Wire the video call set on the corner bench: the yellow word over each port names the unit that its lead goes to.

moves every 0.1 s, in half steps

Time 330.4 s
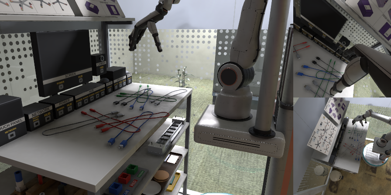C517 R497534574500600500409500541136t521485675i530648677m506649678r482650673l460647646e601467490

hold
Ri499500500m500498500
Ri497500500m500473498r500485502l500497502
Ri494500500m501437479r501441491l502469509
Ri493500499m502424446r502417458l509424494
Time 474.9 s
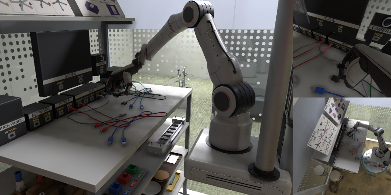C517 R460595558487591460405500532005t524548653i525586656m509563590r486559581l469559573e549495501

R492478495514534495500t501509497i502490496
R490480495514534495500t501511496i502489495r499502499
R486486495512534495500
R484488495512536495500t502512495i502488495
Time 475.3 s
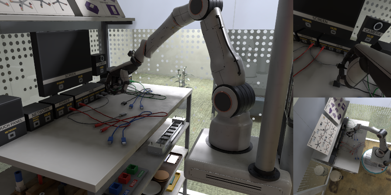C517 R456592558481594471417500555005t524549653i525586656m509564589r485561580l469559573e553488489

R484492495510536493500
R483494493508536493500
R483496493506534496500
R483496493506530498500
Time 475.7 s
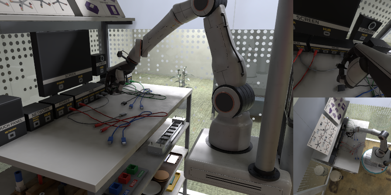C517 R453591558479595479432501573005t524549653i525585656m509564589r485561580l469559573e555485482

R486498495504528498500
R486498495502528498500
R488498495502526500500
R488498497502524500500
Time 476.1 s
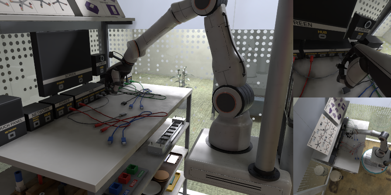C517 R450591557476596485449500586005t524549653i525585656m509564589r485561580l469559573e554484478

R488498497500526500500
R486498495498528502500
R486500495498530504500
R486500495498532506500
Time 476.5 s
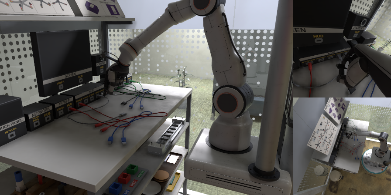C517 R446591557471595490467500595005t524549653i525585656m509564589r485561580l469559573e553484477

R484500497499534508500
R484502497499534508500
R484504497499536510500
R482506495501536512500
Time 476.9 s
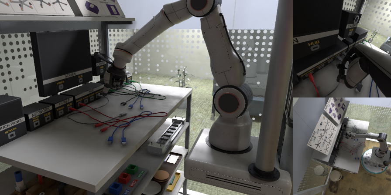C517 R442592557463593497493501600005t524549653i525585656m509564589r485561580l469559573e549485476

R482508495501536512500
R484512497501534514500
R484514499503534514500
R486520501503534514500
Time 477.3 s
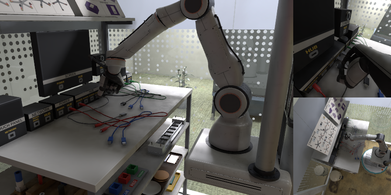C517 R437594557454588510521500598005t524549653i525585656m509564589r485561580l469559573e543487476

R484522501503532514500
R484526503503524510500
R486526503502514506500
R494516502t502511496i502490495l500500499
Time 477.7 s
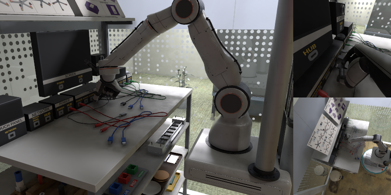C517 R434600558451585519536500593005t524549653i525585656m509564589r485561580l469559573e536491477

Rt501506498i501494497m500500499r500501499
Rt501505499i501495498
hold
hold
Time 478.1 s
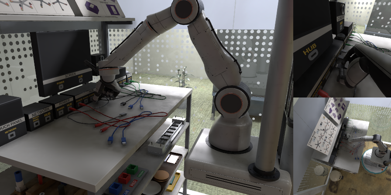C517 R434600558451585519536500593005t524548654i526586656m509564588r486562579l468559572e535491477

hold
R502498502
hold
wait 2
R498496500498510494500
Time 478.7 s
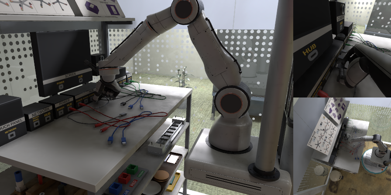C517 R434600559451585519536500593005t524548654i526586656m509564588r486562579l468559572e535491477

R494494500495520488500
R492496497493524486500i501494497m500500501
R492496497491522487500t502507497i501493497
R492496499493514492500t502509496i501492496
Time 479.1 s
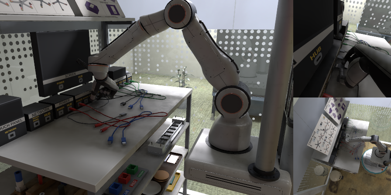C517 R433600558461590521550501587005t524548654i526586656m509564589r486562579l468559572e529496478

R492498503t502510496i501490496
R492500505t502511496i502489495
R490498505t501507498i501493497m500500499
R492496503t501505498i501495497
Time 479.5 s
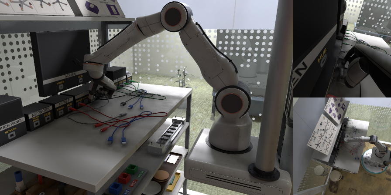C517 R431600559463591521552501585005t524549654i525586656m509564589r486562579l468559572e526497479

R496498502t502506498i501494497
Rt502507497i501492496
Rt503509497i502490496
R498498502t503513495i502487494m500500501r500499501l501500501
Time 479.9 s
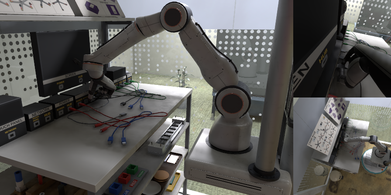C517 R430600559463590521552501585005t524549653i525586656m509564588r486562579l468559572e526498479

R496498502t504521490i504479489m500500502l501500502
R494500504500498500500t505527486i506474485l501500501
R494500504
R492500505i506473484m500500499r500500499
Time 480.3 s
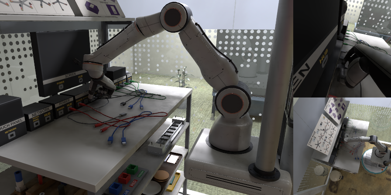C517 R430599559463590521552501586004t523549653i525586656m509564590r486561580l469559573e526498479

R490500505500498500500
R490500505
R490500505
R490500505500498500500
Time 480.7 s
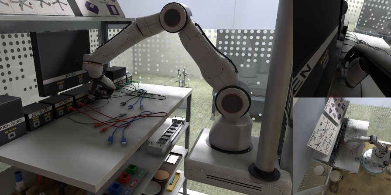C517 R430599560463590521552501586004t522550653i525586656m509564589r486561580l469559573e525498479

hold
hold
R490500503
hold
R490502503
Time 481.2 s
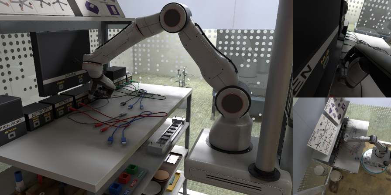C517 R430599560463590521552501586004t522550653i525586656m509564589r486561580l469559573e525498479

hold
hold
R490498503
R490500503
hold
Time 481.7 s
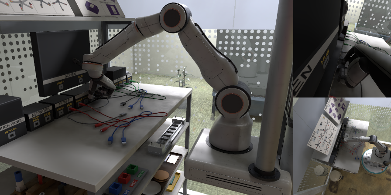C517 R430599560463591521552501586004t521550653i525586656m509564589r486561580l469559573e525498479

hold
R496500500t505514494i503485493
R502498500t500499500i500499500
Ri500501500
R504498500t500498500i500502500
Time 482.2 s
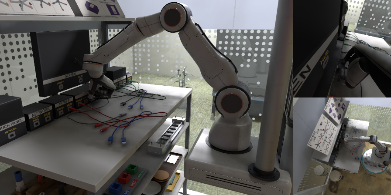C517 R430599560463590521551501586006t521548653i525587657m509564589r486561580l469559573e526498479

R510498497t500498500i500502500
R520500495t500498500i500502500
R524504492506504500500
R524506492512508501500
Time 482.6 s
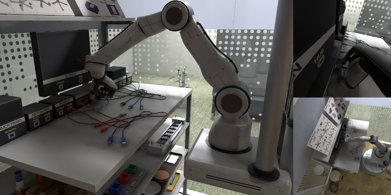C517 R433600559463590523552500586009t521547653i525590657m509564589r486561580l469559573e527496478

R517506491514508501500t501498501m500499506r500499502l500499502
R514504495510508499500t502498501m500499508r500497509l501497508
R508504497506506500500m500500508r500499507l500499506
R504502500502502500500t502498501m500500508r500499503l501499503
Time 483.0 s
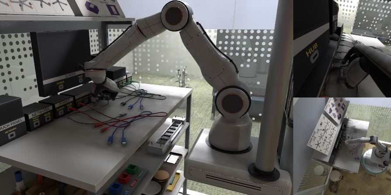C517 R435601559464588532556493582010t523545654i525590657m509563597r486558587l469557579e526497477

Rm500499507r500500503l501500502
Rm500499506
Rt500503500i500497500r500499506l501499505
R502502506t500505500i500494500
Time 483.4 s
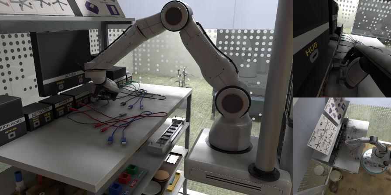C517 R435601559465588532556493582011t524544655i525590657m509562605r486558591l470556582e526497477

R505506512t500505500r500499503
R505506510i500494500
Rt500502500i501494500
Rt501497500i501494500
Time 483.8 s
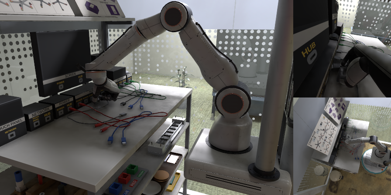C517 R436602560465588531556493582003t524548655i525584657m509562605r486557593l470555584e526497477

Rt500497499i501494499
Ri501493499
Ri501494499
R498496496t500505499i500497498
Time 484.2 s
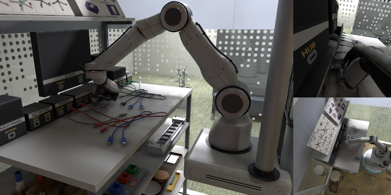C517 R436602560465588532556493582004t524545655i526577658m509562605r486557593l470555584e526497477

R496494494t501512497i501492495m500500497r500500497l500501498
R496494494t502518494i502487492m500500495r500500496l501500496
R496494496t503518492i503485491r500500496l501501496
R496494498t503518492i503484491m500500495r500500496l501501496
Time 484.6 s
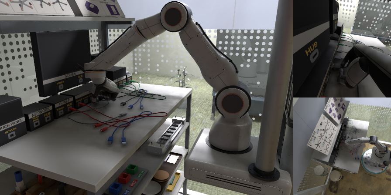C517 R435602559465588531556493582000t523548655i526577657m509562601r486557590l470556581e526497477

R496494500m500500496r500500496l501501497
Rm500500496r500501496l501501497
Rt502513494i498487493m500500496r500501496l500501497
Rm500500496r500501496l500501497
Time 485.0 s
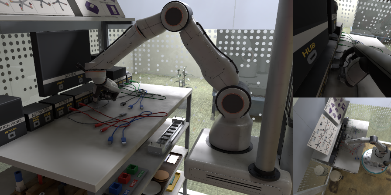C517 R436602559465588532557493582000t523554653i531573655m509562595r486558585l470558576e526497477

Rm500500496r499501496l500501497
Rt505513494i503486493m500501496r499501497l500501497
Ri503487493r499502498
Rt505510496i502489495m500502499
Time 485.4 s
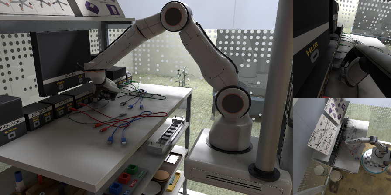C517 R435601559465588532556493582000t521554653i527573656m510563590r486559581l469559573e526497477

R492498503t505507497i502492496m500501501l500500501
R490498503t504504499i501495498m500500503r500500502l501499502
R488496503t504502500i501496499m499499505r500499504l501498504
R484494505m499499506r500499505l501498504
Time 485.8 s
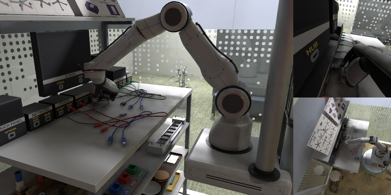C517 R435602559465588532557493582000t522554654i527574656m509563593r486559583l469558575e525497477

R482494505t503503499m500499505r500499504l501499504
R484496505t502504498i501494497
R482498505t502505498i501493497
R480498505t502506498
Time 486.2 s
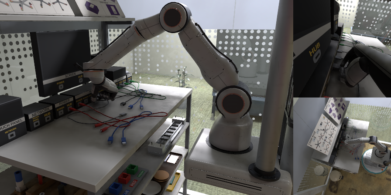C517 R434601559465588532557493582000t523553654i527574657m509562598r486558587l470557579e525498477

R478496508
R476498508t503507497i502491496m500500499r500500499l500500499
hold
hold
Rt502508496i501489495m500500498r500501498l501501499
